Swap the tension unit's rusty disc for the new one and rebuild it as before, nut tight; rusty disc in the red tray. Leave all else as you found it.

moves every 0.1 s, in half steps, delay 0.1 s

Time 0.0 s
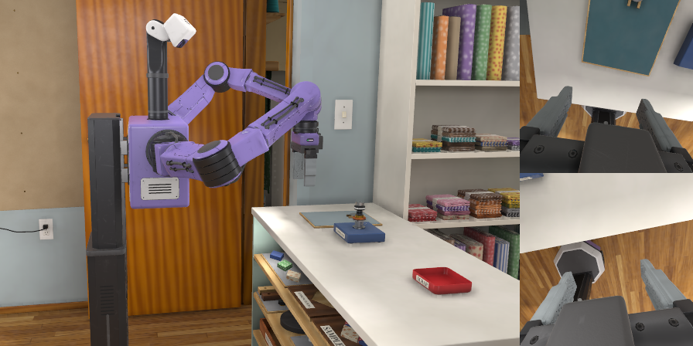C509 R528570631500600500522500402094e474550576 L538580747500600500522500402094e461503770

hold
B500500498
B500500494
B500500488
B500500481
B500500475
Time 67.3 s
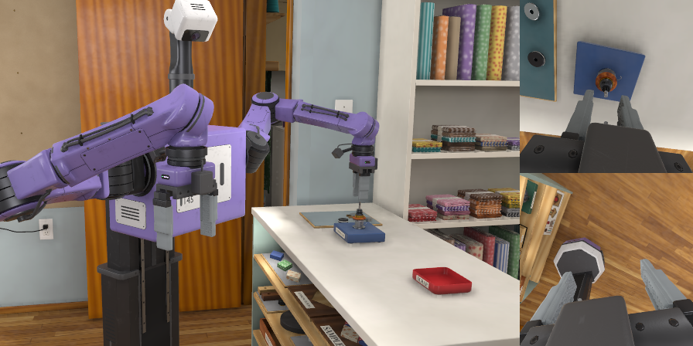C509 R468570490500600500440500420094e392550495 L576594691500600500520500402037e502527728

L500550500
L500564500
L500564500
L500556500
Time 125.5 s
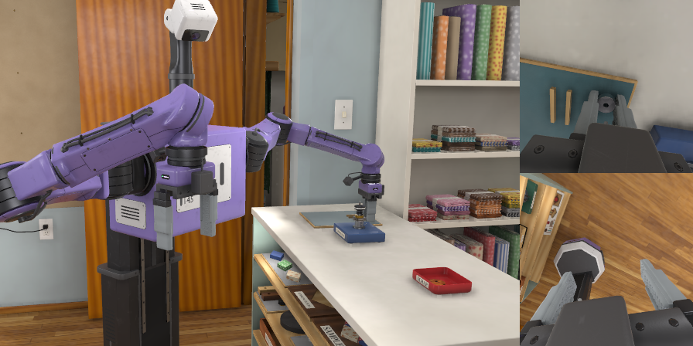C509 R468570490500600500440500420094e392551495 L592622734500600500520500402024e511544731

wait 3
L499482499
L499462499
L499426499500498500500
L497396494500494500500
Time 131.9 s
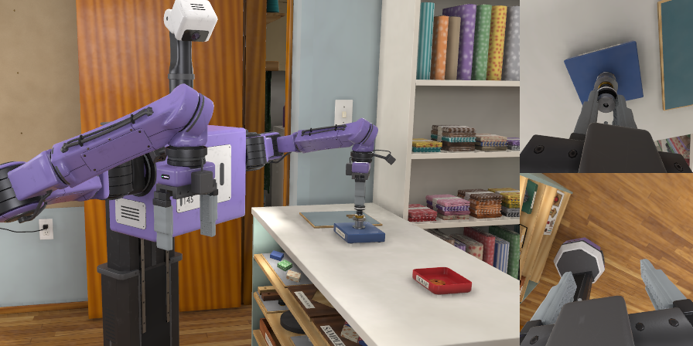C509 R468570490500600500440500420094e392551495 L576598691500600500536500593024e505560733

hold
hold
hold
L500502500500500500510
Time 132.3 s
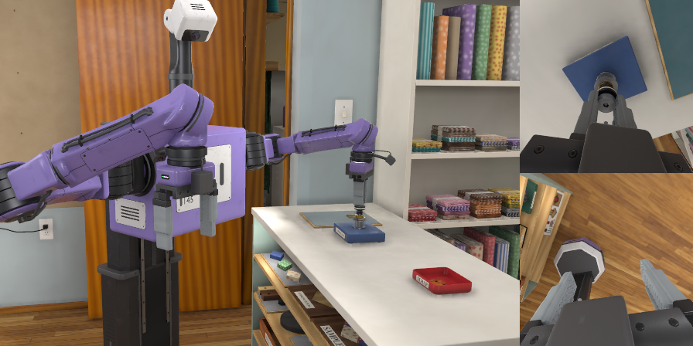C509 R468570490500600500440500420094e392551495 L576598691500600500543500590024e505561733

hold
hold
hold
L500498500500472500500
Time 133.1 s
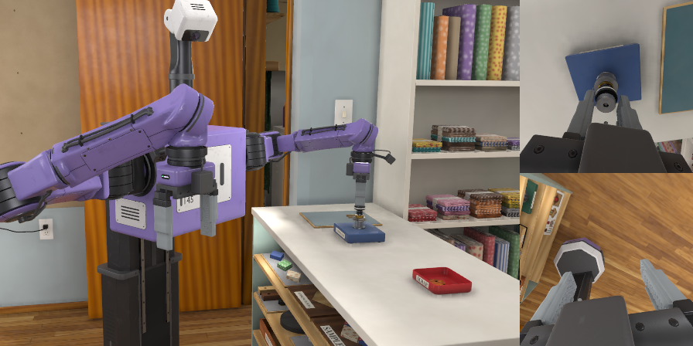C509 R468570490500600500440500420094e392551495 L576598691500600500496500600034e505557733

L500498500500344500500
L500500500500342500500
L500500500500342500500e494466500
L500500500500342500500
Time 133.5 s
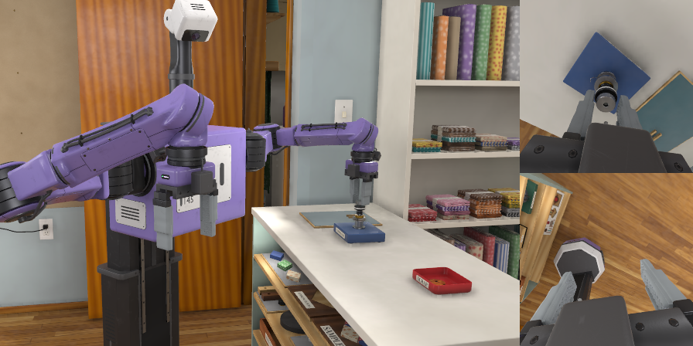C509 R468570490500600500440500420094e392551495 L576598691500600500423500563034e504551733

L500500500500344500500
L500500500500344500500
L500500500500344500500
L500500500500342500500
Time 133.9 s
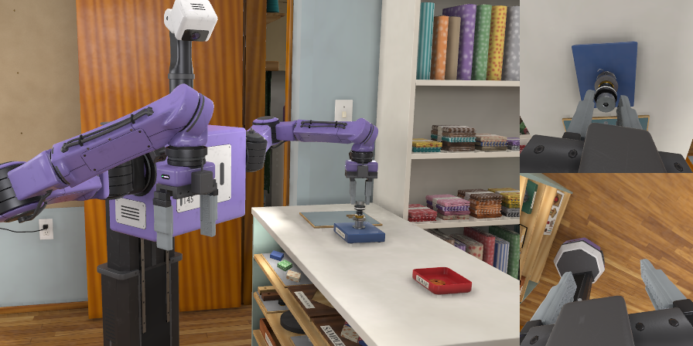C509 R468570490500600500440500420094e392551495 L576598691500600500401500484034e503545733

L500500500500342500500
L500500500500342500500
L500500500500342500500
L500500500500342500500
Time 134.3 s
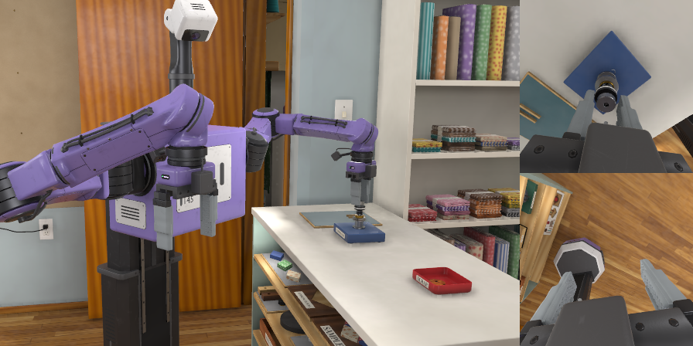C509 R468570490500600500440500420094e392551495 L576598691500600500447500415034e503538732

L500498500500342500500
L500498500500344500500
L500498500500344500500
L500500500499344499500
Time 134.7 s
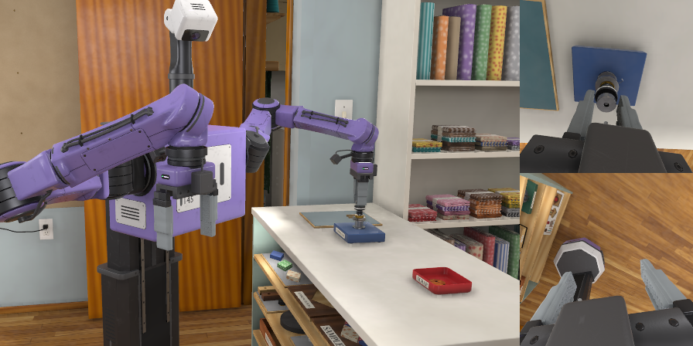C509 R468570490500600500440500420094e392551495 L576598691500600500529500404034e503530729

L500500500499342499500
L500500500499342499500
L500500500500342500500
L500500500500358500500
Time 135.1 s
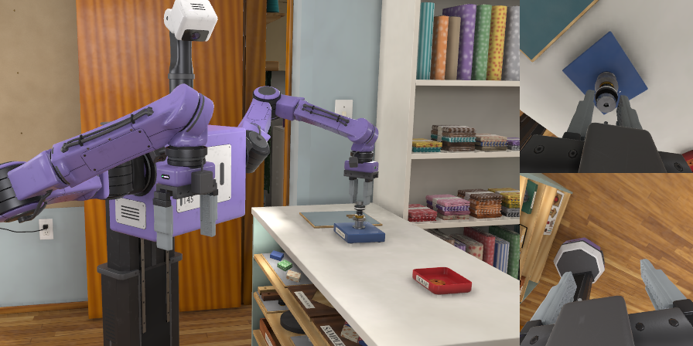C509 R468570490500600500440500420094e392551495 L576598692500600500591500459034e503520725

L501500499500384500500
L501498499500422500484
L500500500500456500500
hold
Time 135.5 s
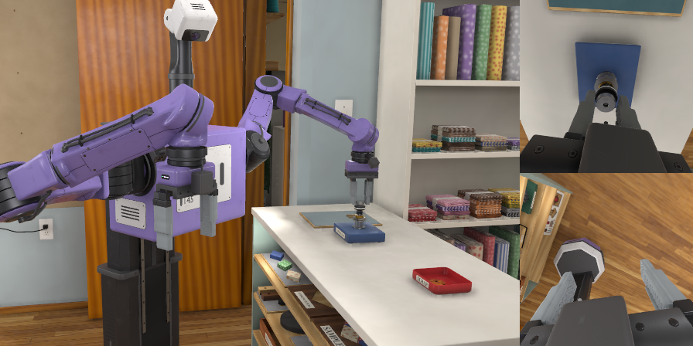C509 R468570490500600500440500420094e392551495 L576598691500600500599500512025e504514721

hold
L500500500500526500500
L500500500500574500492e494538525
L500500500500618500500
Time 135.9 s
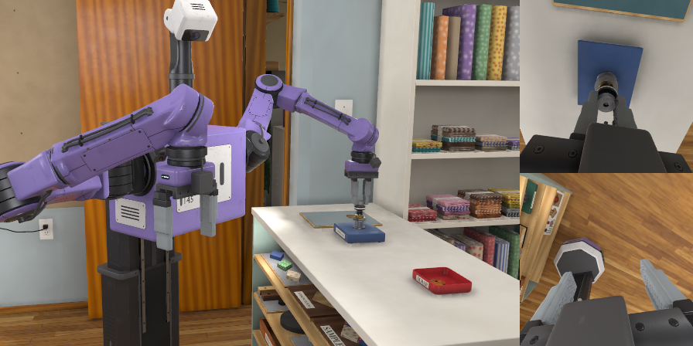C509 R468570490500600500440500420094e392551495 L576598691500600500600500502024e503515721

L500500500500646500500
L500500500500658500500
L500500500500662500500
L500500500500662500500
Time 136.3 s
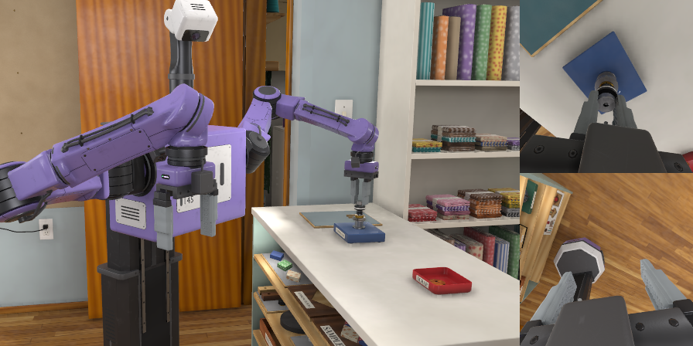C509 R468570490500600500440500420094e392551495 L576598691500600500570500429024e503525727

L500500500500662500500
L500500500500662500500
L500500500500664500500
L500500500500664500500
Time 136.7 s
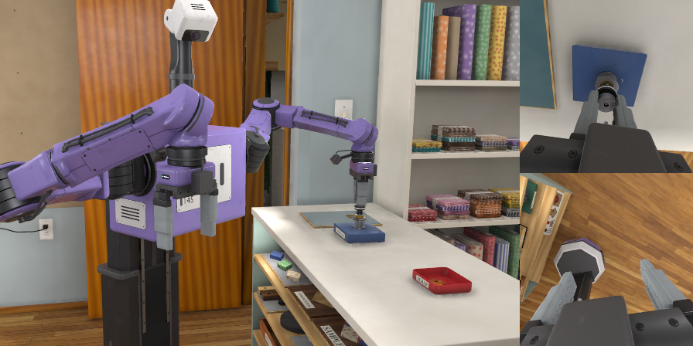C509 R468570490500600500440500420094e392551495 L576598691500600500490500401024e502534730

L500500500500664500500
L500500500500662500500
L500500500500662500500
L500500500500662500500
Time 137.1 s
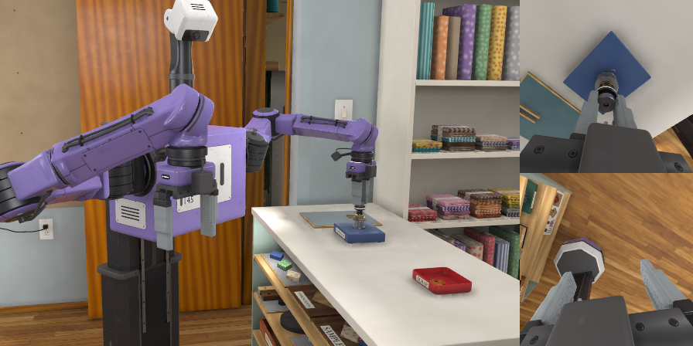C509 R468570490500600500440500420094e392551495 L576598691500600500417500445024e503542732

L500500500500664500500
L500500500500664500500
L500500500500664500500
L500500500500662500500
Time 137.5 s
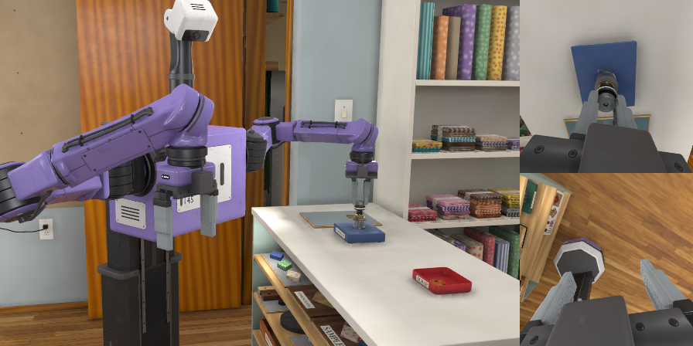C509 R468570490500600500440500420094e392551495 L576598691500600500404500529024e504549733

L500500500500662500500
L500500500500662500500
L500500500500664500500
L500500500500664500500
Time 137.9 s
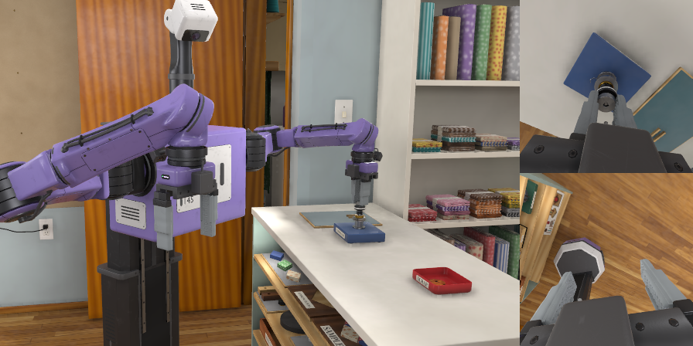C509 R468570490500600500440500420094e392551495 L576598691500600500461500592024e505555733

L500500500500664500500
L500500500500636500500
L500500500500590500500
hold
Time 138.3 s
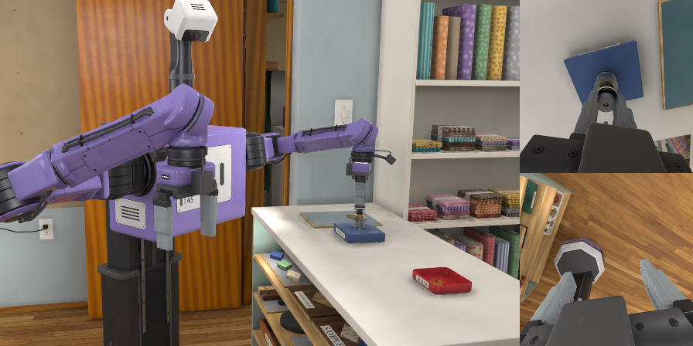C509 R468570490500600500440500420094e392551495 L576598691500600500539500592024e506561733

hold
hold
hold
L500500500500500500510
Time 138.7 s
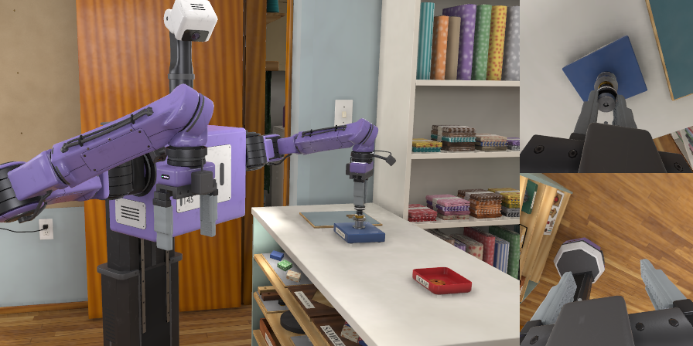C509 R468570490500600500440500420094e392551495 L576598691500600500543500590024e506561733

hold
hold
hold
L500500500500492500500
L500500500500452500500
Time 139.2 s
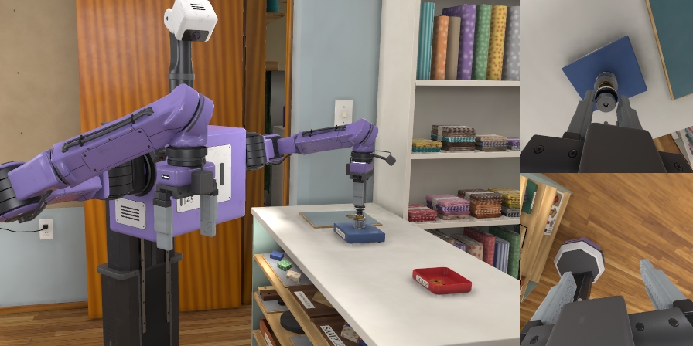C509 R468570490500600500440500420094e392551495 L576598691500600500542500591034e506561733

L500500500500406500500
L500500500500370500500
L500498500500352500500
L500498500501346499500
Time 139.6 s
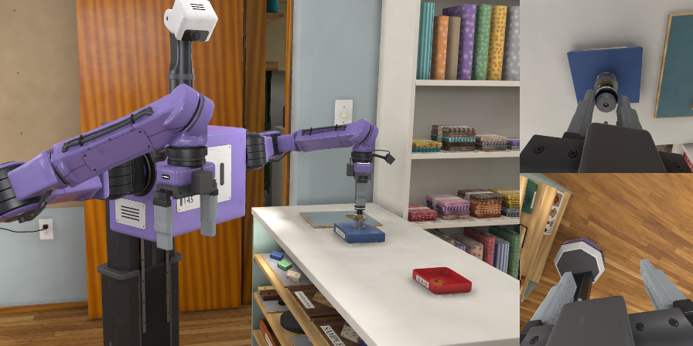C509 R468570490500600500440500420094e392551495 L576598691500600500486500599034e505557733

L500500500501344499500
L500500500500342500500
L500500500500342500500
L499500501500342500500
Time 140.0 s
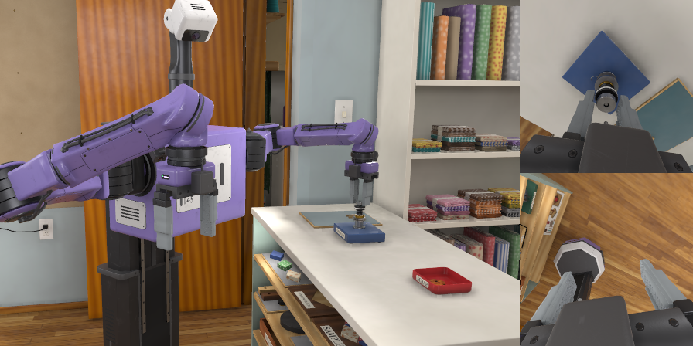C509 R468570490500600500440500420094e392551495 L576598691500600500416500555034e504550733

L499500501500342500500
L500500500500342500500
L500498500500344500500
L500500500500344500500
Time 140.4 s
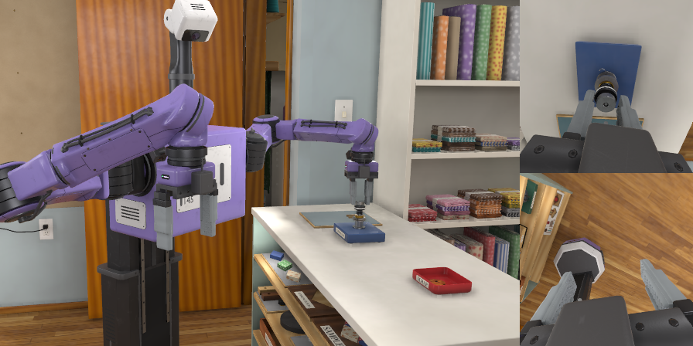C509 R468570490500600500440500420094e392551495 L576598691500600500404500473034e503544733

L500500500500344500500
L500500500500342500500
L500500500500342500500
L500498500500342500500
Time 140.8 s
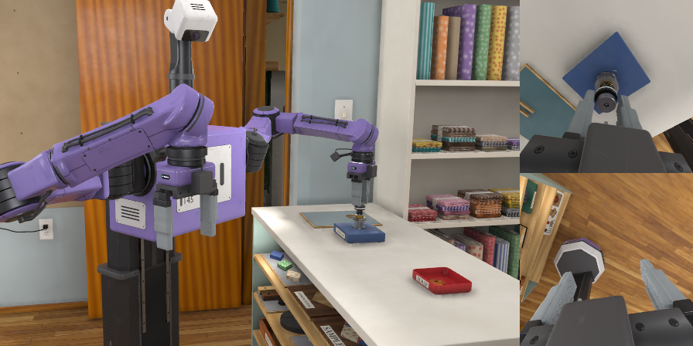C509 R468570490500600500440500420094e392551495 L576598691500600500466500406034e503536731

L500500500500342500500
L500500500500342500500
L499500499500344500500e499450482
L500498500500344500500
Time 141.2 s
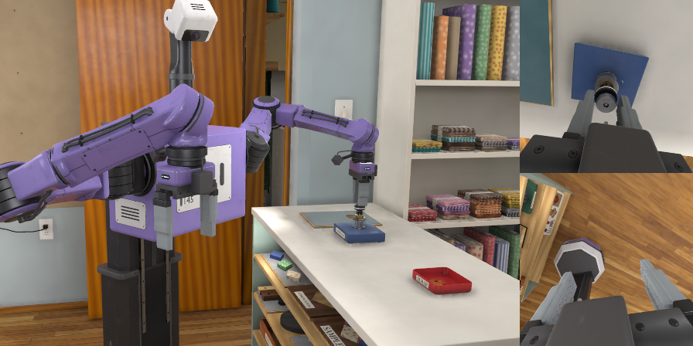C509 R468570490500600500440500420094e392551495 L576598691500600500540500408034e503528728

L500498500500344500500
L500500500500342500500
L500500500500346500500
L500500500501370499500
